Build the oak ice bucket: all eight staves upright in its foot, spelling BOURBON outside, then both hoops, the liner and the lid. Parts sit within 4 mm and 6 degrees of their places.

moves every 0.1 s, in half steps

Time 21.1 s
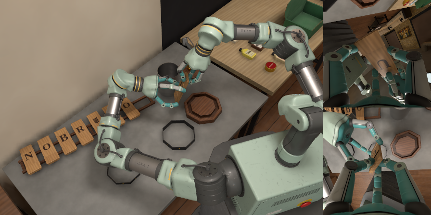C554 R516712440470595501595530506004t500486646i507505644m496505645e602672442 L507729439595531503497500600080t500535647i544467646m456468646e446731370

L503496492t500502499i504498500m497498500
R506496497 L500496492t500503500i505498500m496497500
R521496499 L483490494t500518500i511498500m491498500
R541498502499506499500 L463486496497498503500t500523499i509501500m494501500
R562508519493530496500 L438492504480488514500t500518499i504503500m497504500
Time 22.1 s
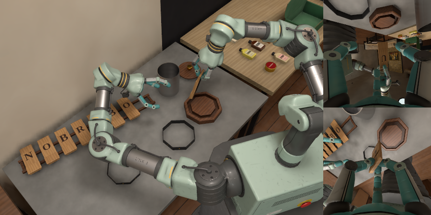C554 R532718450479598503582519447003t500485646i507505644m496505645e613675447 L487734443583556506467538586097t500555647i550471647m452472647e444718371

R552538569479618487500e510530513 L433548531424432553500
R553538568482618487500 L434548529428426555500
R552538566485620487500t500518490m514486488 L434548529435420553500
R552538566488620487500 L436548531441416554500
R551538568490620487500 L436550531449410554500
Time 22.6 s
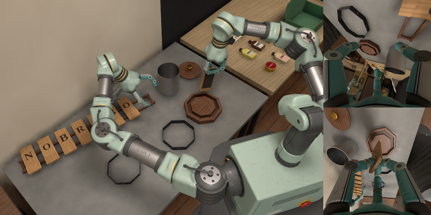C554 R542727465491600502513504401003t500485646i507505644m496505645e616680449 L471746449552585505417548529094t500555647i548472647m452472647e447709377

R549540566493618487500 L436552531458406554500
R541550552493608487500 L436554531465404556500
R527560535495592489500e490526504 L437558529472406554500e530510546
R510560510496560493500e484546509 L447570525479418548500
R497548494e486542508 L460580519483436538500
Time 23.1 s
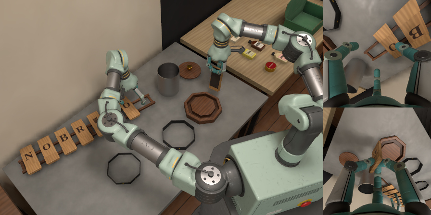C554 R550737475500600501447500416003t500485646i507505644m496505645e616686451 L457757456516599503408516464094t500555647i548472647m452472647e452709384

R495528486e490538507 L477578511491460522500
L490562504
L501538499
hold
hold
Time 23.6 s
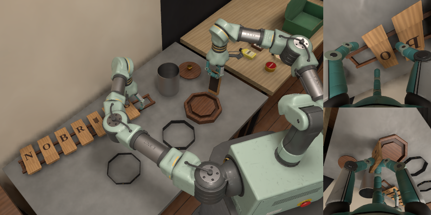C554 R549742474501600500440501420003t500485646i507505644m496505645e615690452 L453772458503600499418502443094t500555647i548472647m452472647e454715387

hold
R503498500m513486489
hold
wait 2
L504496499
hold
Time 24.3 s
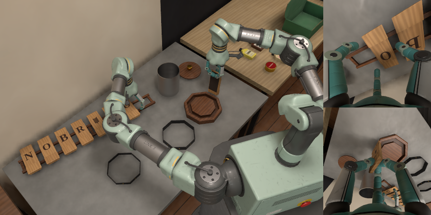C554 R549742474501600500440501420003t500485646i507505644m496505645e615690452 L453772458503600499418502443094t500555647i548472647m452472647e454715387

hold
R497502491503500497500 L503508497499500501500t500498500i496502500m504502500
R493508487506500497500 L502518496
R488512481 L502528496t500498500
R488512481504502499500 L500528497500500503500t500497500i498501500
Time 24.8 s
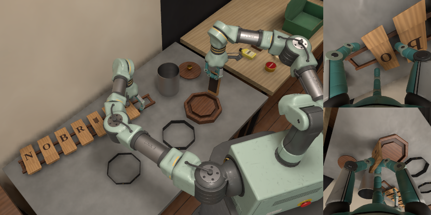C554 R548743473502600502440503420003t500485646i507505644m496505645e614691452 L453774458502600498418501443088t500553647i545474647m455474647e454717387

R489508480 L501526499t500496500i494504500m506504500
R492506483 L501522499t500498500i499501500m501500500
Rt500519489m512486490 L503514497
hold
Li502499500
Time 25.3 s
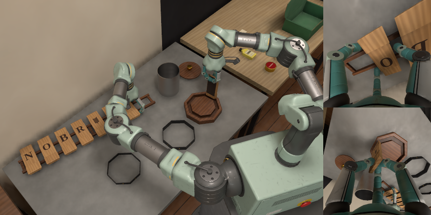C554 R545745470503600503440504420003t500486646i507505644m495505646e613692452 L452779458501600498418500443083t500550647i543475647m457475647e455719387

Rt500516491m518487485 Lm499500500
hold
Lt500489500
Lt500487500
Lt500487500
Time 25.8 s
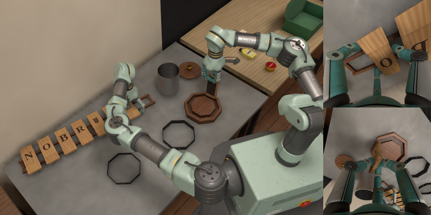C554 R545745470503600503440504420003t500485646i507505644m496505645e613692452 L452779458501600499418500443080t500543647i544475647m456475647e454719387

Lt500487499
Lt500487499
R503498497 Lt500488498m500502500
Li499504500m501504500
Lt500491498i499506500m501505500
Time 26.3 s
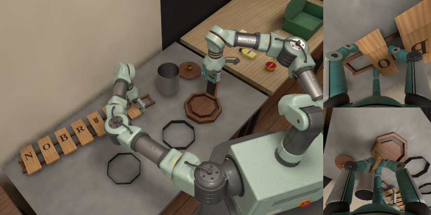C554 R545745470503600503440504420003t500485646i507505644m496505645e613692452 L452779458501600499418500443079t500537648i544471647m456471647e454719387

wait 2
R503498497
R500502494500498503500t500517491m517487487
R500506494
R499508496
R501510499
R503510497
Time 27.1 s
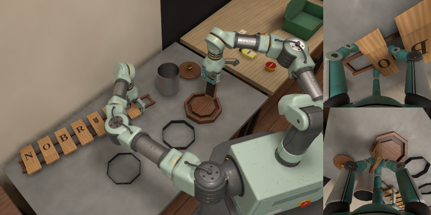C554 R545747470501600503440503420003t500485646i507505644m496505645e613693452 L452779458501600499418500443079t500537648i544471647m456471647e454719387

R503512497
R503512497
R503512497
R503512497
R504510499
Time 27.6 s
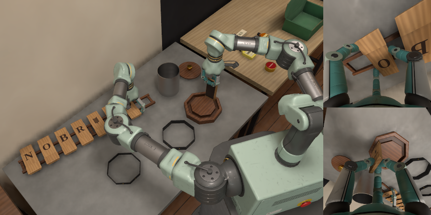C554 R545750470501600503440503420003t500485646i507505644m496505645e613695452 L452779458501600499418500443079t500537648i544471647m456471647e454719387

R504506499
hold
R503502497
hold
hold
R504498499
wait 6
Ri485489488m516487487
Rt500516492i486491490m514488488
Rt500507497i495496496m505494496 L503482497
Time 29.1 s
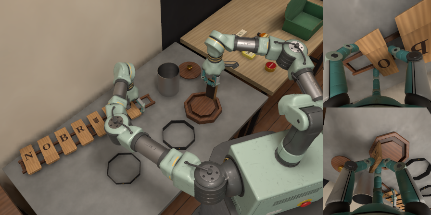C554 R545751470501600503440503420003t500485646i507505644m496505645e613696452 L452779458501600499418500443079t500537648i544471647m456471647e454719387

Rt500499500i502500500m498500500 L504462499
Rt500498500i504501500m496501500 L509434497502506496500
R503498497t500497500i505501500m495501500 L514412495503516492500
R503486497t500497499i505502500m495502500 L533404485508536479500
R503468497t500491500i510505502m485507501 L554406479515562466500
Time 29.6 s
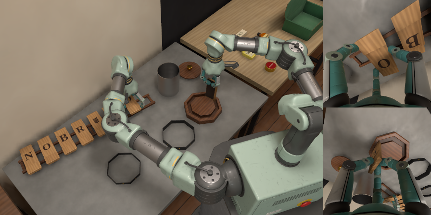C554 R545751470502600503440503420012t500481646i512506644m491506645e613696452 L454767457506600500414505450079t500537648i544471647m456471647e453713386

R499440493501492501500t500485500i516509502m481510501 L572418471522582454500
R495416489500478503500t500489501 L580428468528592448500
R484398477500452506500t500494500 L583438468534592446500
R474388464503422509500t500499500m496502500 L584442470540592446500
R465388451504398510500 L584444470548588446500
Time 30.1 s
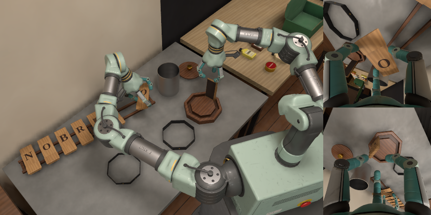C554 R543734467498600503460502409047t500468647i527515646m473516646e612684450 L471752451542591505410541513079t500537648i544471647m456471647e448711379

R459390445505386511500 L587444470555586448500
R458394444507382513500 L586444468564580448500
R459396445510380513500 L586444468569574448500
R460402444512380513500 L586444468575568448500
R460410444517380515500 L586444468579562447500
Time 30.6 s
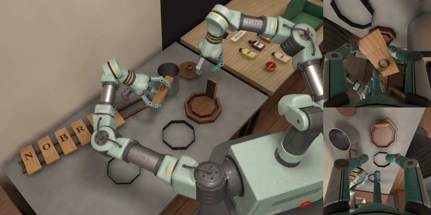C554 R533712456487599503542508409047t500468647i527515646m472516646e609670443 L490740445575565506455545577079t500537648i544471647m456471647e445718373

R459428442519382515500 L584448470579554450500
R458446444522382515500 L579450472578548451500
R459466445524386513500e478496491 L564460478566536459500
R463480450524394513500 L549468484550528469500
R471490458519414512500 L531480490530516482500
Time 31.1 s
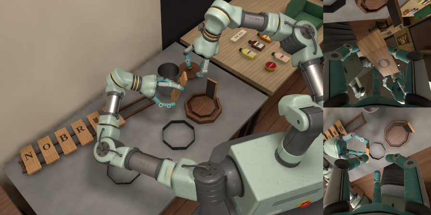C554 R523701444475597502593524473047t500468647i527515646m472516646e605665440 L505730440594535504494506600079t500537648i544471647m456471647e446730370

R480496470514436509500 L517488495514508492500
R491498481508462506500
R496498490
R502496496501494501500
hold
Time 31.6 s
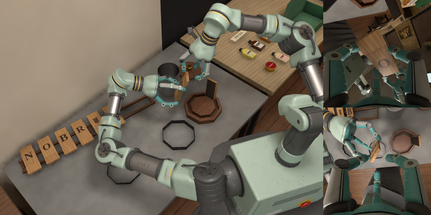C554 R520701441471596500596529503047t500468647i527515646m472516646e605666440 L507729440595531502497500600079t500537648i544471647m456471647e447731371

L503498497
R503498497t500502500i499500500m501499500
R496514498t500505500i496498500m504498500
R486536500t500505500
R482554501t500505500i496498500m504498500
R480560499t500505500i496498500m504498500
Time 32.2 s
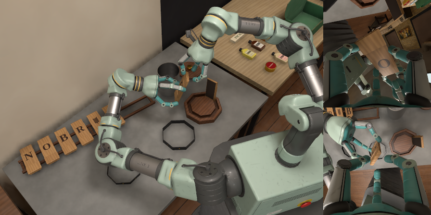C554 R518706441471596500596529503038t500474647i524514646m476514646e603668441 L507729440595531503497500600079t500537648i544471647m456471647e447731371

R487546498t500505500i496498500m504497500
Rt500505500i496498500m504497500
R500506497t500505500i496498500m504497500
Rt500505500i496498500m504498500
Rt500505500i496498500m504498500
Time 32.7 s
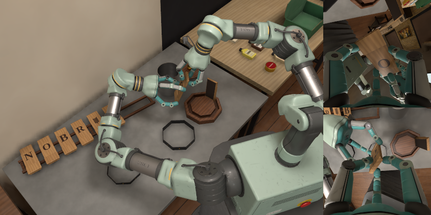C554 R516712441471596500596529503025t500481647i518511646m481511646e602672442 L507729440595531502497500600079t500537648i544471647m456471647e447731371

Rt500505500i496498500m504498500
Rt500505500i496498500m504498500
Rt500505500i496498500m504498500
Rt500500499i496497500m504497500
Rt500499499i496497500m500499500
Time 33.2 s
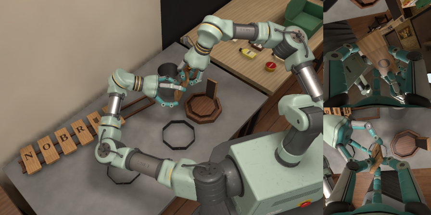C554 R516712441471596500596529503015t500486647i514509647m486509647e601672442 L507729440595531502497500600079t500537648i544471647m456471647e447731371

Ri496497500
Ri495497500
Rt500506498i494496497m507496497
Rt500513494i488492491m516491492
Rt500518490i482488485m522487486
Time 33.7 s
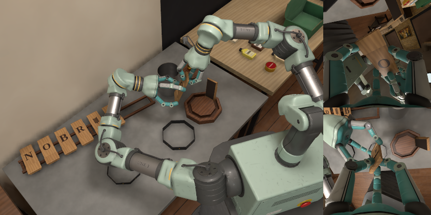C554 R516712441471596500596529503008t500486646i507506646m491507645e602672442 L507729440595531503497500600079t500537648i544471647m456471647e447731371

Rt500518490i485488487m516488488 Lt500492498i499505500m501504500
Rt500518490i487488490m512489491 Lt500496499i500502500m500502500
L503498494t500501500i501500500m499500500
Rt500517491i488487490m511488491 Lt500502500i502499500m498499500
L503498492t500503500i503499500m497499500
L503496492t500503500i504498500m496498500
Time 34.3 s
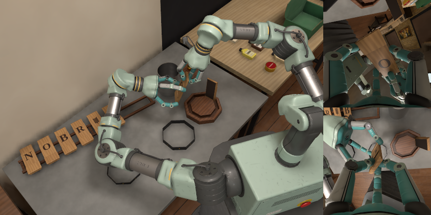C554 R516712441471596500596529503004t500486646i506506644m494506644e602672442 L507729439595531502497500600083t500540648i545470647m455470647e447731370

R504496499i489486491m511487491 Lt500514499i509496500m491496500
R517496500500502500500 L489492494t500519498i508498500m493499500
R535494500i485489489m515489489 L470486495t500513499i505500500m497501500
R558492506496526498500 L439490497486492508500t500504500i499503500m502503500
R572492512487558495500 L415500501466482519500t500498500i496504500m505504500
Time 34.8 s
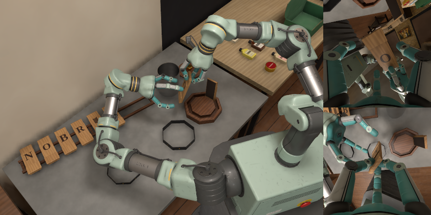C554 R520712441471596501596529500004t500486646i505505644m494505644e606672443 L502728438595532503497501600103t500557647i553468647m448469647e446729369

R574492520480590494500 L399518504441468534500i495504500
R567494524475608491500 L398532509424456545500i496503500
R560494526473616492500e527504508 L401542512417448552500m501501500
R556494527472620491500 L403548512415440553500
R554496528473622492500 L403548512419434554500
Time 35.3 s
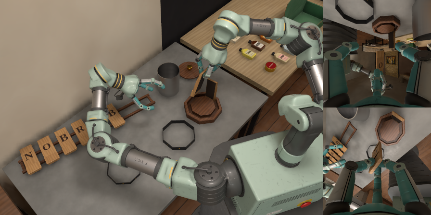C554 R534711446478597503570518431004t500486646i505506644m494505644e615672446 L480736441579560506461543581094t500555646i548472647m452472647e443717369

R554496528476622492500 L406550512425428555500
R553496527479622492500 L406550512433422555500
R553494527480622491500 L408550513439418555500
R553496527482624492500 L406550512446412554500
R553496527485624493500 L408550513453408555500
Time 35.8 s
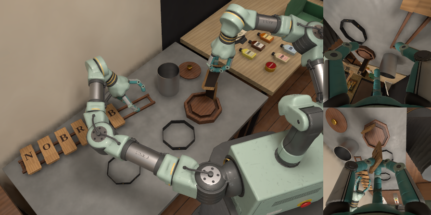C554 R545710453487599503490502401004t500486646i505506644m494505644e620671446 L459748443547588505413545519094t500555646i548472647m452472647e444708372

R553498527487624493500 L409554512462404556500
R553496527489624491500e514508506 L411558513467402556500
R552500528490624490500 L419568511476412550500
R550506527490622490500 L436578508482430542500e519538532
R543530525492608491500 L460580505489456527500
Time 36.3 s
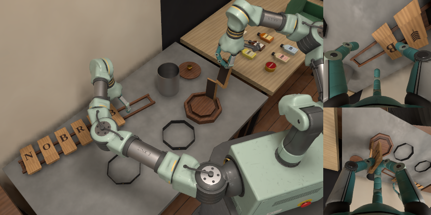C554 R555711459496600503416498446004t500486646i505506644m494505644e625673447 L439762446509600501413508452094t500555646i548472647m452472647e447710376

R531556518494588494500 L483570502494476514500
R517584509496558496500 L497546500
R503598503
R496606498
R490606495
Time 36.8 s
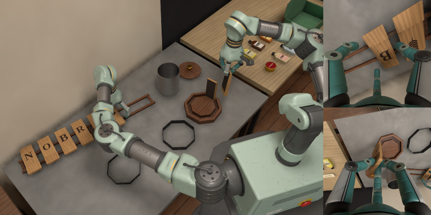C554 R558727462500600500401500485004t500486646i505506644m494505644e627685452 L436772447503600498418501443094t500555646i548472647m452472647e448716378

R492594497
R493572496
R497544497
R500520497
L503496497
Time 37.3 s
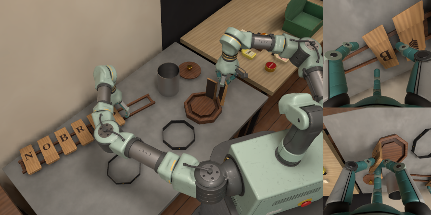C554 R557742461500600501401500485004t500486646i505506644m494505644e626695454 L436772447503600498418501443094t500555646i548472647m452472647e448716378

hold
hold
R494502497500500497500 L500508497501502501500t500497500i496502500m504502500
R487508498502500493500i486488488 L500520497
R480512497500500492500 L499528496t500497500
R477510497502500493500 L500528497501500501500i497502500m503502500
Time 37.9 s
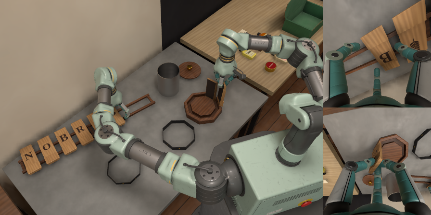C554 R555744461503600501401503485004t500486646i505505644m494505644e623695454 L436775446502600499417501444088t500552646i545474647m455474647e448718377

R480508497 L501526499t500492500i489506499m511507499
R483506497 L504522499t500497500i496502500m504502500
Lt500500501i502499500m498499500
L503504497t500503500
hold
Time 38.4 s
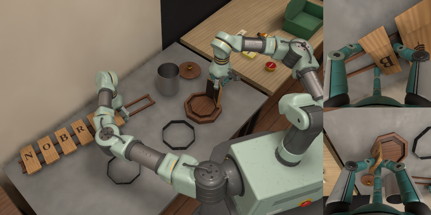C554 R551745461505600501401505485004t500486646i505505644m494505644e618696453 L436779446502600499417501444082t500550647i542476647m458476647e448720377

hold
hold
Lt500489500
Lt500487500
Lt500488500
Lt500488500
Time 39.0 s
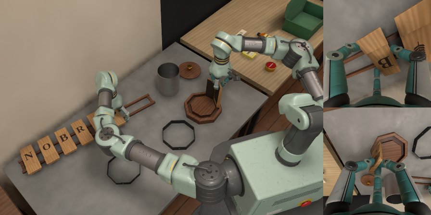C554 R551745461504600501401505485004t500486646i505505644m494505644e618696453 L436779446502600499417501444079t500541647i544474647m457474647e448720377

Lt500488499
hold
Lt500491499i500504500m500504500
hold
Li499505500
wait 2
R500498497
R499500496
